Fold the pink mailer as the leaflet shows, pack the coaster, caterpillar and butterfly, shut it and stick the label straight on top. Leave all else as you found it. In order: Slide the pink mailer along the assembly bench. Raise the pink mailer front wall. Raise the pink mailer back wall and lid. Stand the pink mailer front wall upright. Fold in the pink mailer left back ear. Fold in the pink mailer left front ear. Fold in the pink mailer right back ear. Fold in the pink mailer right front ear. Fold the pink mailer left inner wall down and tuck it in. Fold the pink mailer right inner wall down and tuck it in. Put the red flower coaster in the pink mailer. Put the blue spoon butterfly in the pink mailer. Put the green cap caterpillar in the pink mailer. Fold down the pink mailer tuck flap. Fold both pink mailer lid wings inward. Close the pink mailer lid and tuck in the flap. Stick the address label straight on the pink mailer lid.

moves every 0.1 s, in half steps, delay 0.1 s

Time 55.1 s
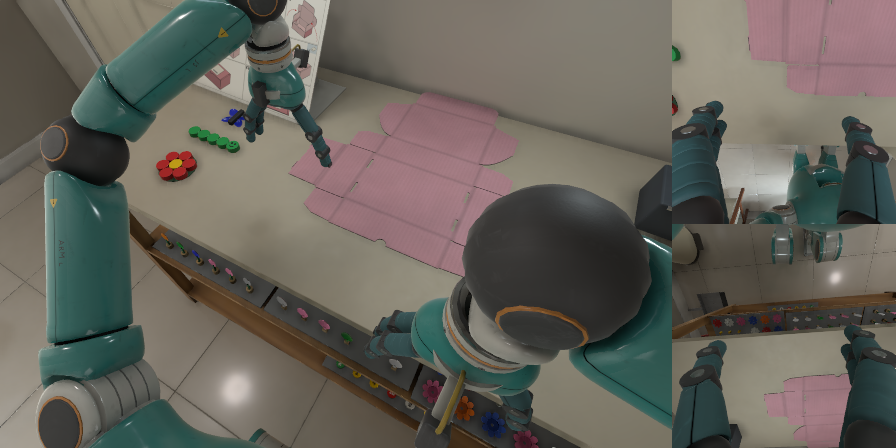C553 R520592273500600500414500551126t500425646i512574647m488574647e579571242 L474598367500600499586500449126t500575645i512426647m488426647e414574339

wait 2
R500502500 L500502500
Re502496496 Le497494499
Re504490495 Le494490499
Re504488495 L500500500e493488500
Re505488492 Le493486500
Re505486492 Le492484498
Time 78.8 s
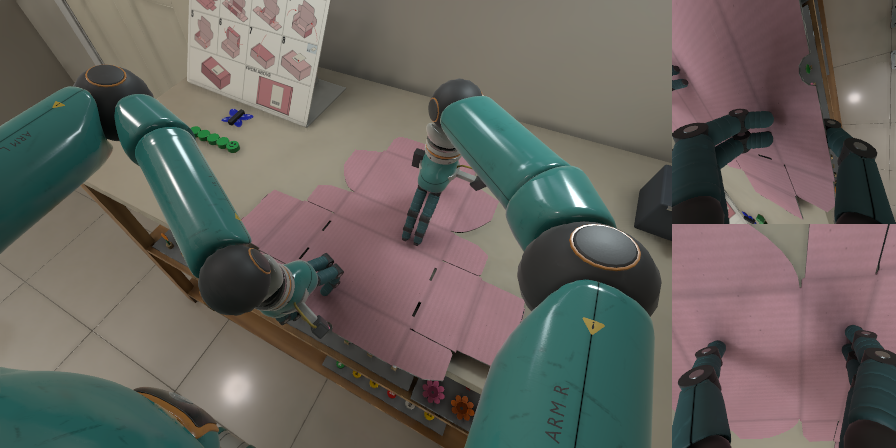C553 R537633359500600500449500414126t500425645i512574646m488575647e546565285 L484629314526591533428541444031t500531646i512484626m488483627e423561353

Rm500496501 L518416529502500499500e487440501
L519420535503500498500e482444502
Ri500498501 L525420544505500497500
L532422551509500495500
Ri500498502 L536426558511500495500
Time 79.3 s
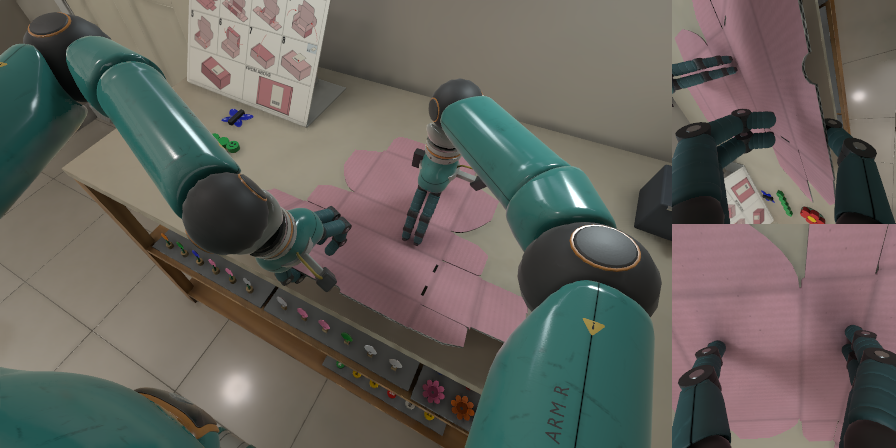C553 R537633359500600500449500414126t500424645i512574646m488574646e546565285 L489609321527590535429543445031t500532646i512484626m488484626e420549353

L535434561511500495500
Rt500503502 L536442562510500494500
L538450566510500494500
Rm500496502 L537460564509500495500e495480496
L535470561509500495500
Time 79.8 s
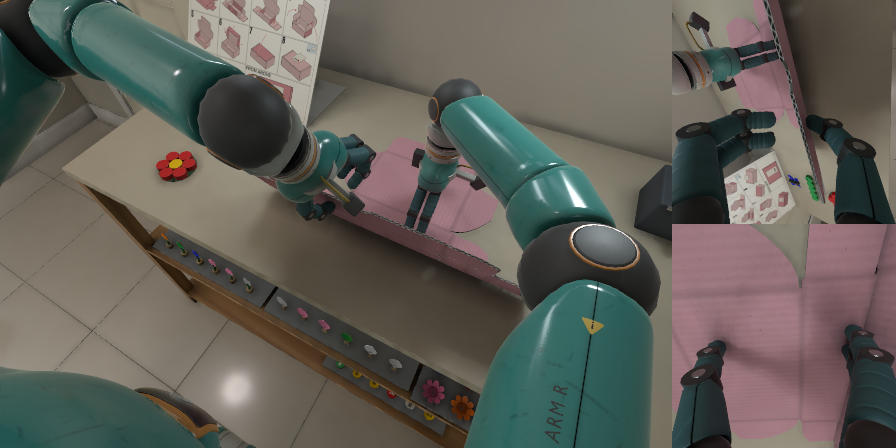C553 R537633359500600500450500414126t500425646i512574647m488574646e546565285 L498591338532584543431552449031t500533646i512484626m488484626e417541353

L533478553507500496500
Ri500498500 L527486544507500496500
Rt500502500m500495501 L517492527t500501500i500499501m500499501
Ri500497500 Lt500506501i500497502m500497502
L492508486498500501500t500510501i500495502m500495502
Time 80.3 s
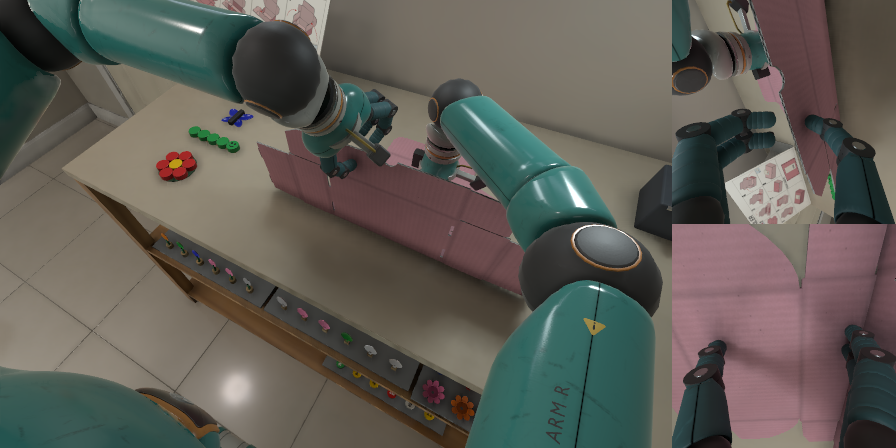C553 R537633359500600500450500414126t500425646i512574647m488574647e547565285 L505585350535581548433557453031t500533646i512484626m488484626e417539352

L478516464495500503500t500514501i500494502m500494502
Rt500503501m500495502 L469528446491500505500t500515500i500493502m500493502
R501518497 L465536439490500506500t500512500e498502501
R501488497498502501500 L464544438490500506500t500506499m500497501
R500448496498504501500 L465550439490500506500t500501500i500499500m500499500
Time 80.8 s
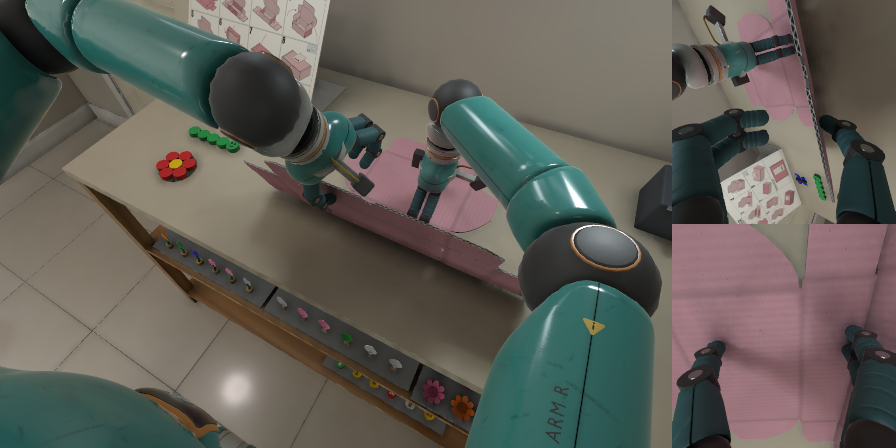C553 R537633359500600500449499414126t500424645i512574646m488574646e547564285 L498591337532584543431552450059t500552647i512476629m488476630e417541352

R497418488500520500500i500500501m500499501 L467558443490500506500t500498500m500501500
R494414475502536499500t500499500i500502500m500503499e531446478 L469562446491500505500t500497500i500501499
R493428466500550500500t500498500e533450473 L471568450490500506500t500496500i500498500m500497500
R493436462498558501500m500503499 L473572456490500506500t500496500m500497500
R493450458498560501500 L477572463491500505500t500496500i500498500m500498499
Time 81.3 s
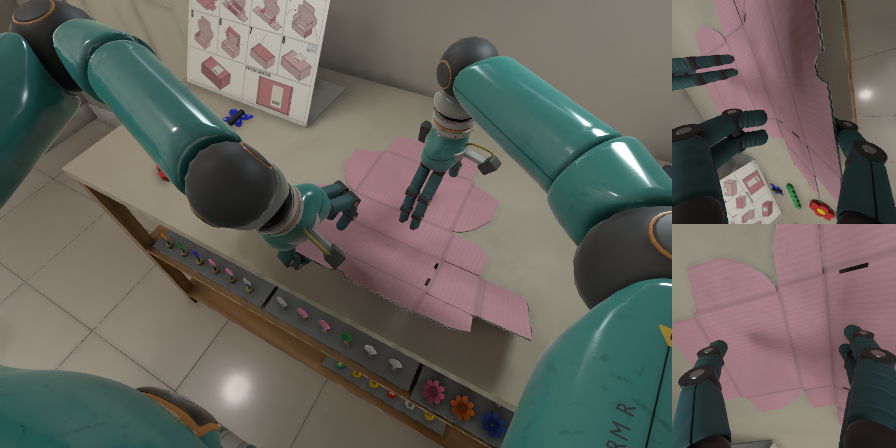C553 R536616354500600500430500429126t500426646i512574647m488572647e553554281 L490606324528589536429544446057t500550647i512476629m488476630e420548353

R493468450498560501500 L482574467m500500499
R491486447500560500500 L485574472t500497500i500501499m500501499e517548497
R491500444500562500500 L487572480t500497500e512544497
R492514441498562501500 L491568485t500497500m500501500e510546496
R491520440498562501500 L495566489t500497500i500501500m500502500e506544499
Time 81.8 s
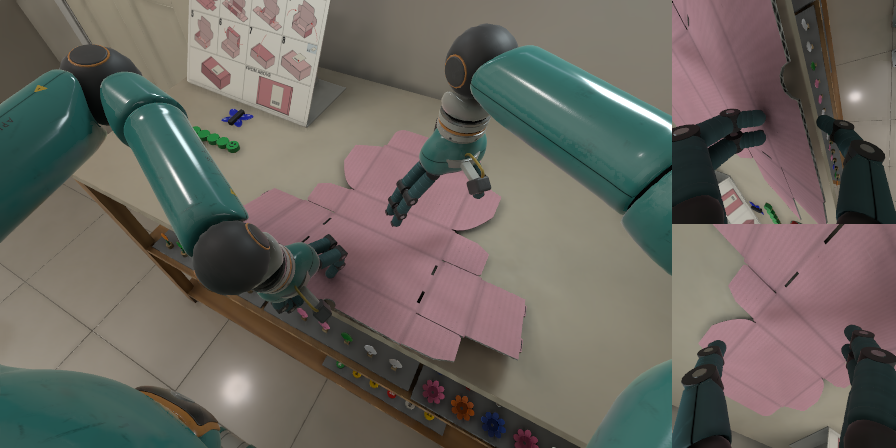C553 R534608341500600501403500478126t500425646i512574647m488574647e562548270 L485626315526591533428541444054t500545647i512475629m488475629e424560353

R489524441498560501500 L497556495t500496500i500502500
R490534442498560501500e525498464 L499544498t500496500
R491560451498562501500 L500526500t500496500m500502500
R490584461500560500500 Lt500497500i500501499m500502499
R492568476500540500500 Lt500497500i500502499
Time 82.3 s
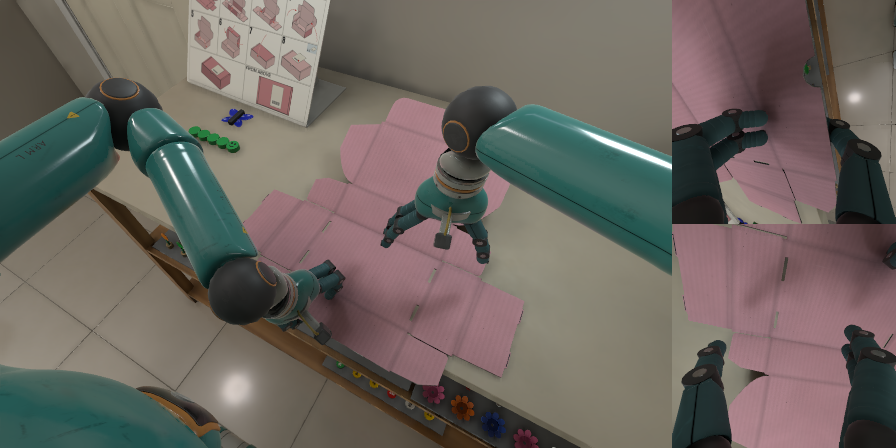C553 R531620325499600500408499539126t500425646i512574647m488574647e570551260 L484639314525591533428541444046t500540647i512477628m488477629e425570352

R497526492500516500500 Lt500497500
R500502500 Lt500496500m500501500
Lt500496500i500501500m500501500
Lt500526499i500490503m500490503
Lt500521499
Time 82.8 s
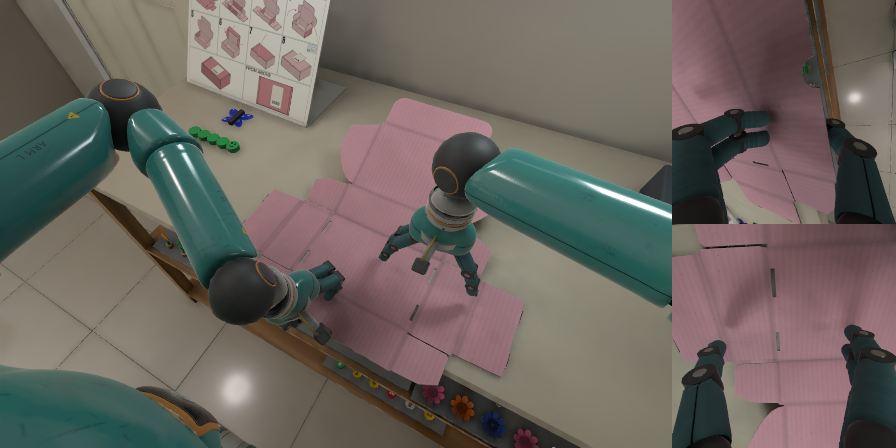C553 R530626323500600501414499550126t500425646i512574647m488574647e571552260 L484639314526591533428541444041t500536647i512478628m488478628e425569352

hold
Lt500506499
R500510500 Lt500503499
R500526500 Lt500503500
R498536501498502501500 Lt500501502i500505499m500505499
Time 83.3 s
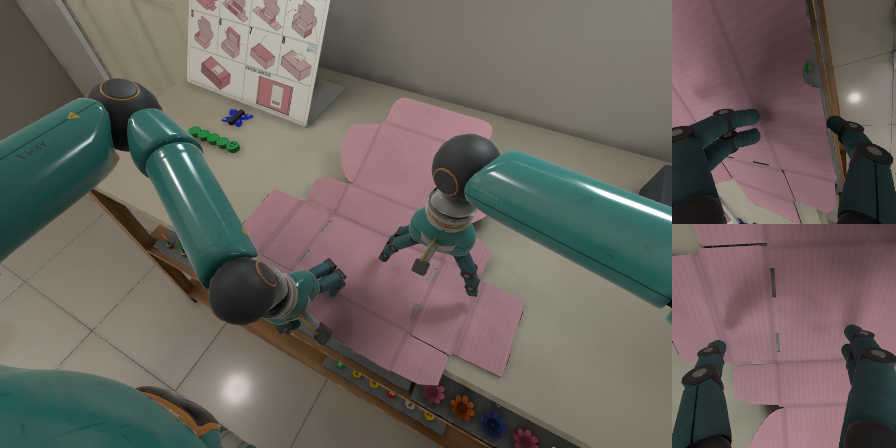C553 R530627323500600501414499550126t500425646i512574647m488574647e571553260 L484639314526591533428541444073t500558646i512469630m488468631e425569352

R498538501 Lt500488503i500510497m500510497
R500532500 L499494503493500504500t500477502i500513495m500513495
R499528498 L499484506485502509500t500478500i500510496m500510496
R501522497t500501500 L502474511478502514500t500484498i500505498m500505498
R502522496500500500500 L507470515474500516500t500516498i500498503m500498503
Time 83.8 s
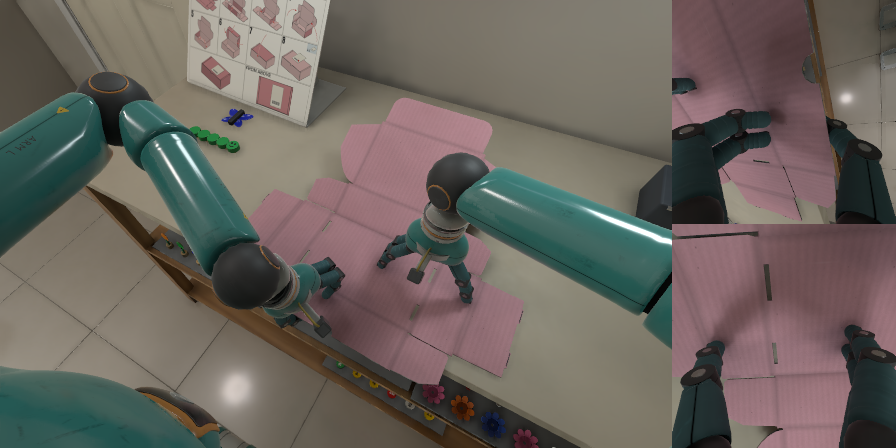C553 R530634323499600501414499551126t500423645i512574647m488574647e570557261 L484637314521594526426533442043t500540648i512481626m488481626e423568353

R502522496 L513468520475500513500t500508500i500501502m500501502
Rt500503501 L517466524480500510500t500495500i500505500m500506500
L518466529488500507500t500482499i500508497m500508497
L520468532t500482499m500507497
Rt500503501 L526476538t500485499i500504499
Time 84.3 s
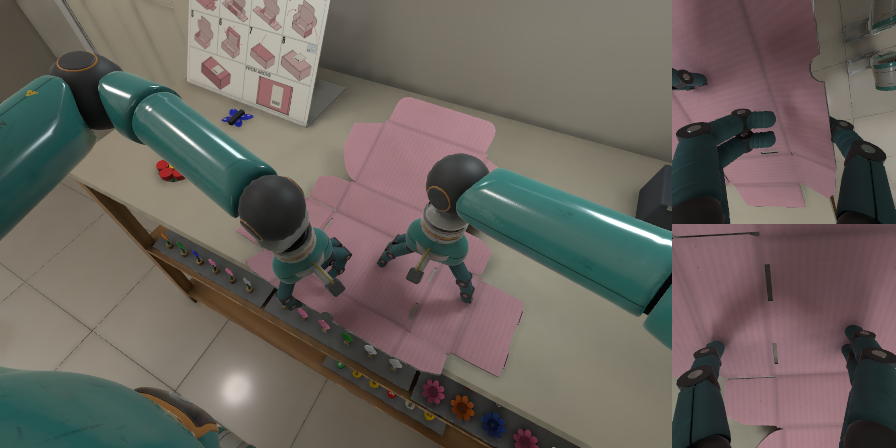C553 R530634323500600502415499553126t500423645i512574647m488574646e570557261 L486628319512599509423515438041t500545647i512486626m488486626e418561354

Rt500504502i500499500m500499500 L530486545m500502500
L531494547i500502500e506490499
L528502546e506494499
Rt500505503 L527510544t500490499i500501500m500501500
Rt500506503i500498501 L525518541
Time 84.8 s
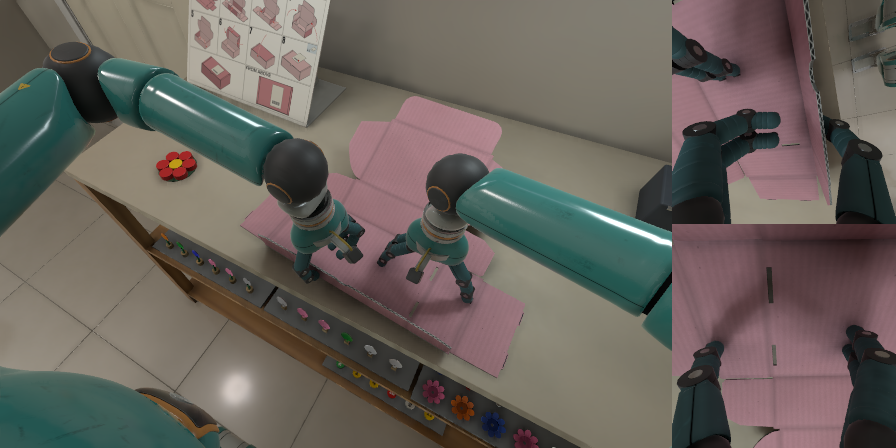C553 R530634323500600502415499553126t500423644i512576646m488575646e570557261 L492626328512599509423515437036t500541647i512489626m488488626e418559354

Ri500497501m500498501 L523522533
Rt500508503 L520524528
Rt500509503i500496502m500497502 L514522522t500491500
R499520494 L511518517
Rt500510503i500495502m500496502 L508510514
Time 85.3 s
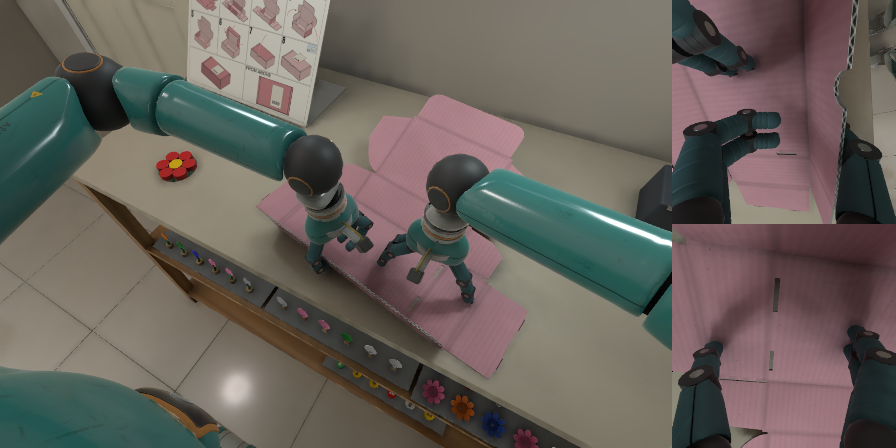C553 R531634323500600502415499553126t500422644i512577645m488576646e570557261 L496631334512599509423515437036t500542647i512489626m488489626e420562354

Rt500510504i500494503m500495503
Rt500511504m500495502 L506506510
Ri500493503m500494503
Rt500512505m500494502
Rm500494502
Rt500513505i500493503m500493502
Rt500514505i500492503
hold
Rt500513504i500491502m500492502 L506504510502502499500t500491499
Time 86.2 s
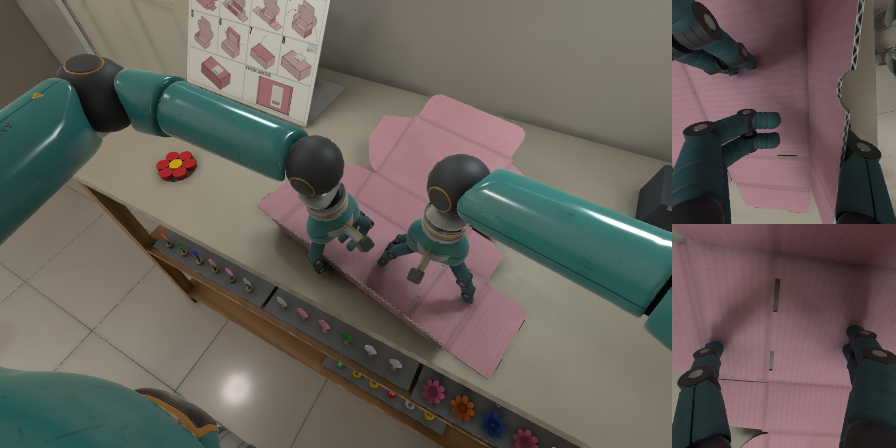C553 R530634323500600502415499553126t500422644i512576646m488575646e570557261 L496632334512599509423515437036t500542647i512489626m488489626e420562354

Rt500516502i500486501m500487501 L517492527502516499500t500495500i500494507m500494507
Rt500515501m500487500 L529476548502534499500t500505500i500474518m500474518
Rt500515502i500486501m500487501 L519466531502530499500t500517499i500457519m500457519
Rt500516502i500485501m500485501 L495464496502514499500t500516498i500457513m500457513
Rt500516503i500484502m500484502 L476472473t500513497
